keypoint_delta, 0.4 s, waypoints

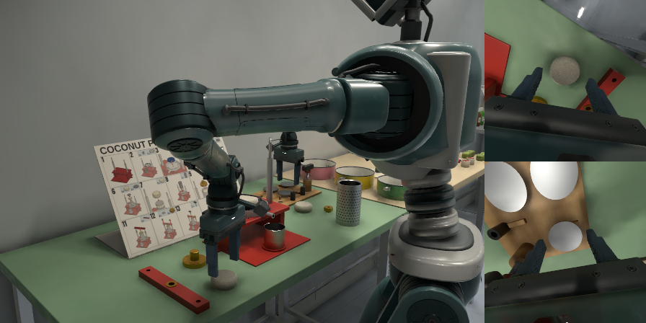R 172 448 1555, 0 100 0, -71 0 71, 70. L -41 431 848, 0 100 0, -50 0 -86, 75. Base. Camera 485, 0 24 97, 100 0 0

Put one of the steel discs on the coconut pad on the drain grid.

R500510500 L500500500 B500500500
